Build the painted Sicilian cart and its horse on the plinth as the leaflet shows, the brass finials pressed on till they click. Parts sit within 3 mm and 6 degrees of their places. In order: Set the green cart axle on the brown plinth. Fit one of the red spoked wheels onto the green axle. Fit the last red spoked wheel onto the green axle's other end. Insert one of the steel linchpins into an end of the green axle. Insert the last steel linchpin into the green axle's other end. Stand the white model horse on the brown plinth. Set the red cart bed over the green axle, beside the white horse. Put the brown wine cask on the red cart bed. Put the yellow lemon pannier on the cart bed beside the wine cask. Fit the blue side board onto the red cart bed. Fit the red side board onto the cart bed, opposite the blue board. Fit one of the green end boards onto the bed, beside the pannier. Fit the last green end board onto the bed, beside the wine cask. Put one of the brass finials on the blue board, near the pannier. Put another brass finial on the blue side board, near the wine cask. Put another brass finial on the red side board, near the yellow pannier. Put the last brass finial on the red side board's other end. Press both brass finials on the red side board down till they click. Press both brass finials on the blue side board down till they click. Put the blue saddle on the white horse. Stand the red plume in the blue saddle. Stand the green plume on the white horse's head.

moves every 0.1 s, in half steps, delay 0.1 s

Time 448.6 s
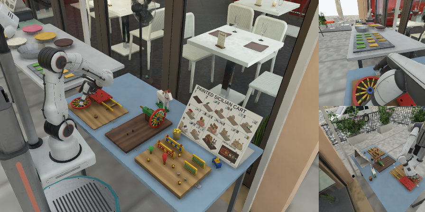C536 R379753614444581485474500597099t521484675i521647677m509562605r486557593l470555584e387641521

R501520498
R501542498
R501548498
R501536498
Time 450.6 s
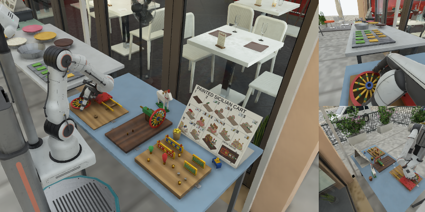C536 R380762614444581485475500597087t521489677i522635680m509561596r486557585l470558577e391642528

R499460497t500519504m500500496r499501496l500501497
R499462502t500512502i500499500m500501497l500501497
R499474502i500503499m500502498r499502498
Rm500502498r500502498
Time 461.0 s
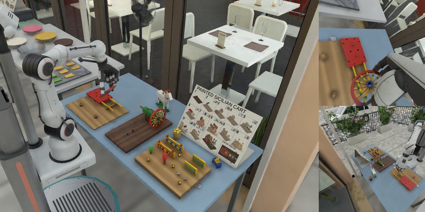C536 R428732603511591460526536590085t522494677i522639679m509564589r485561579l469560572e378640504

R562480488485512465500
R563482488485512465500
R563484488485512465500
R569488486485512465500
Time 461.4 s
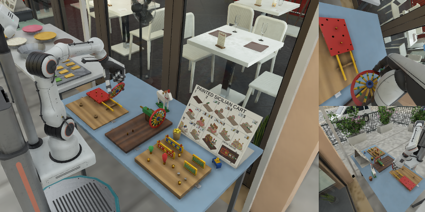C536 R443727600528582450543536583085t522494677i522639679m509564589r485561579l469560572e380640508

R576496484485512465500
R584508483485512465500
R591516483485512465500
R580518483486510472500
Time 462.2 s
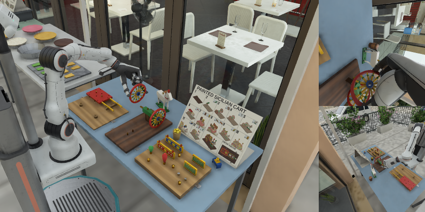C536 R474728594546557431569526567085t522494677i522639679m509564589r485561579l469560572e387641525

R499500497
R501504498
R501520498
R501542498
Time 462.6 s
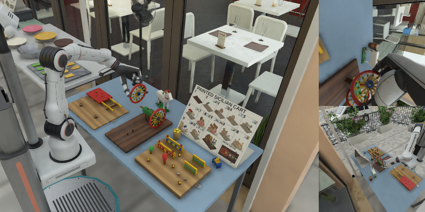C536 R474729594547556432569526568085t522494677i522639679m509564589r485561579l469560572e387641525

R501562498500502500500
R503574499499502497500
R503574497
R504560495500500500500
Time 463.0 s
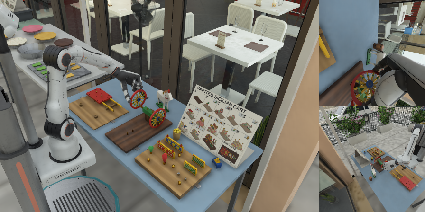C536 R474741594546555430570526567085t522494677i522639679m509564589r485561579l469560572e390643531

R506534489
R508510488
R510498489
R511498487
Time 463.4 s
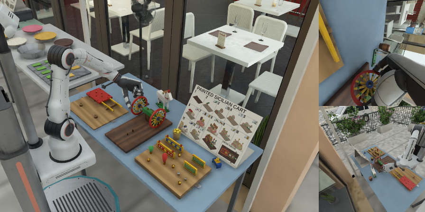C536 R475750592546554430570526566085t522494677i522639679m509564589r485561579l469560572e392644535

R511498487
R512498485
R513498481
R516498478
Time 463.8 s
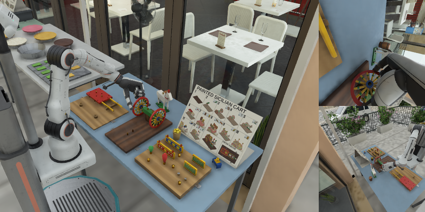C536 R478750590546555430570526567085t522494677i522639679m509564589r485561579l469560572e392644533

R515498480
R512498485
R505498491
hold
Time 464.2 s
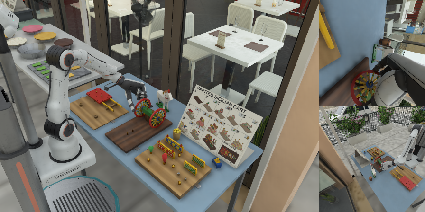C536 R481750586546555430570526567085t522494677i522639679m509564589r485561579l469560572e392643531

R499498497t501518502i499483502
hold
hold
hold
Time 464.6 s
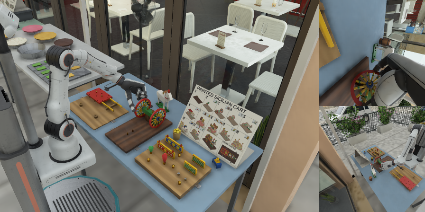C536 R481750586546555430570526567085t522495677i521639678m509564589r485561579l469560572e392643531

Rt500509501i500491502
Rt499500500i501500500
Rt500499500i500501500
Rt500498500i500501500
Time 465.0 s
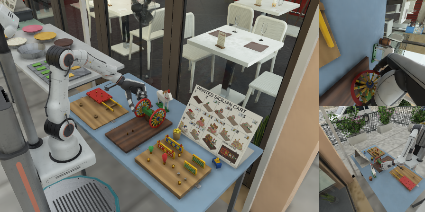C536 R481750586546555430570526567086t522494677i521640678m509564589r485561579l469560572e392643531

Rt500499500i499501500
Rt500498500i500502500
Rt500495499i501504499m500499506r500498505l501498504
Rm500498510l500499505
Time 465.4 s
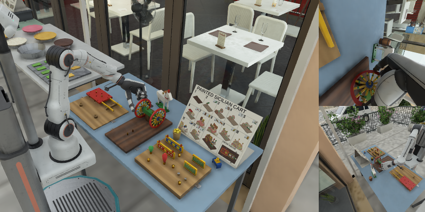C536 R481750586546555430570526567090t522491677i520643678m509564589r485561579l469560572e392643531

Rm500498511r500497509l500498504
Ri500501500m500500508r500499506l501497505
Ri500501500m500500506r500500505l502497505
Rt500499500r500500503l501500503
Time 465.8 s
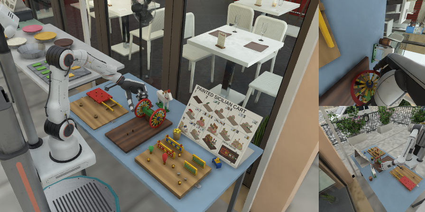C536 R481750586546555430570526567095t522487676i521646677m509561602r486558588l469557578e392643531

Rr500500503l501500503
Rr500500503
Rr500499502l500500503
Rl500500502
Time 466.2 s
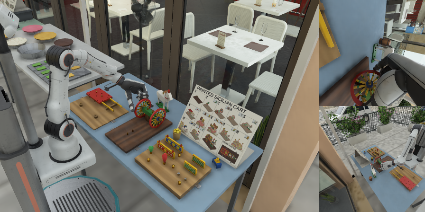C536 R481750586546555430570526567096t522486676i521646677m509561605r486558592l470556583e392643531

R496494505r500499501
R488484517
R479472529
R471460541
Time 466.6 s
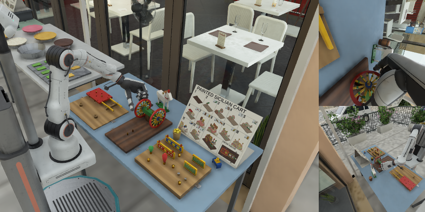C536 R480749588546555430570526567096t522486676i521646677m509561605r486557594l469555585e392643531

R473444539502504501500t500508501i500494501
R482422528504506499500t500513501i500489501
R494406506506508500500t500513500i500490500
R506400483508512501500t499510500i500493499
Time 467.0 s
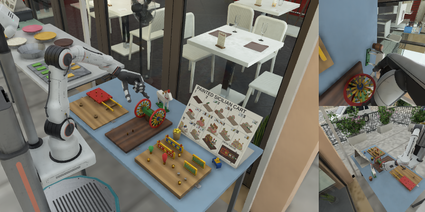C536 R475737596545556430571524566084t522494677i522638679m509561605r486557594l469555585e389643531

R522418455511516500500t499511500i500492499
R534448427513520498500t500513500i500489500
R543476407515522499500t500511500i500489500
R546490399515520499500t500510500i500488500
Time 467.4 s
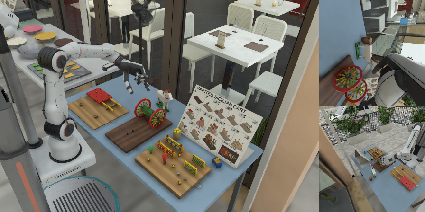C536 R478720587538562431578519560063t521509677i522625678m509561605r486557594l469555585e386641521

R546496398515520499500t500508497i500489495
R546496399516520497500t500509492i500488488
R546496399516520497500t501510484i502488479
R545496397516522497500i502490484
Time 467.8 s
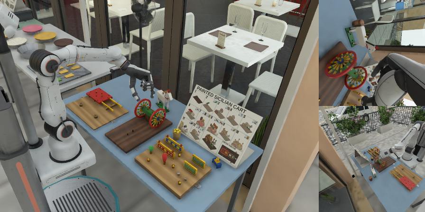C536 R488719566527570434586512549041t522522673i522609672m509561605r486557594l469555585e381640511

R544498399516522497500t501503491i502490492
R546498399513520498500t501506493i501490499
R546496398514520496500t501512494i500495500
R546498399516520497500t501511496i500495500
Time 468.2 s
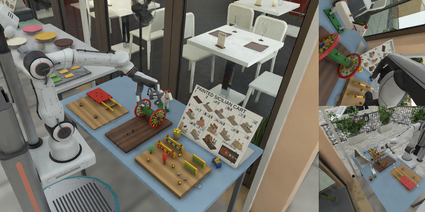C536 R497719545517578440593507535026t523531658i524594657m509561605r486557594l469555585e376640507

R543498401516520497500t501507499
R546496398514520496500
R546496398514520496500
R544498399514520496500t500501500i500499500
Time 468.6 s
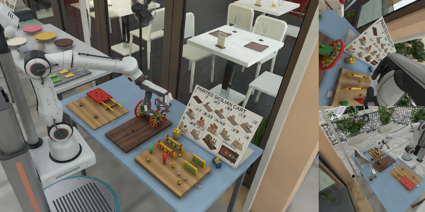C536 R507719523509585448598503521012t524542655i525590657m509561605r486557594l469555585e375640509

R544498399514520496500t500502500
R544498399514520496500t500502500
R545498397514520496500t500500499i500497499r500500499l501500499
R545498397514520496500t500501500i500500499r500501500l501500500
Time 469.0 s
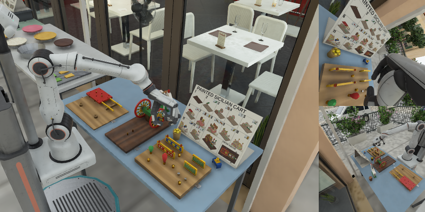C536 R516719502502591458600501506010t524543655i525589657m509561605r486557594l469555585e381640511

R545502397514522496500r500501500
R544508399514522496500i500501500r500500501
R539524406514520496500
R535548417514518496500
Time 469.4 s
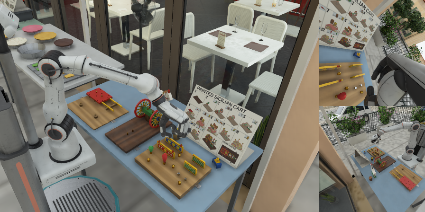C536 R526720481497595470599500490009t524544655i525589656m509561605r486557594l470555585e393641510

R526574437510516497500
R516592461507512498500r500500499
R506602483503508497500
R500606494501506496500
